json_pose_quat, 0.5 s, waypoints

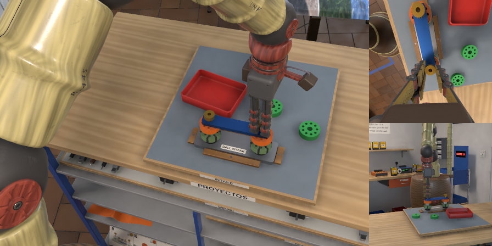R 577 -138 133, 0 0 -100, 100 -3 0, 23. Camera 9 -295 868, 53 34 -78, 44 -90 -9
{"arm": {"position": [0.577, -0.138, 0.133], "rotation": [0.001, -0.718, -0.696, 0.000], "gripper": 0.023}}

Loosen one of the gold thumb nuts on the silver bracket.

{"arm": {"position": [0.576, -0.137, 0.133], "rotation": [-0.002, -0.248, -0.969, -0.001], "gripper": 0.033}}
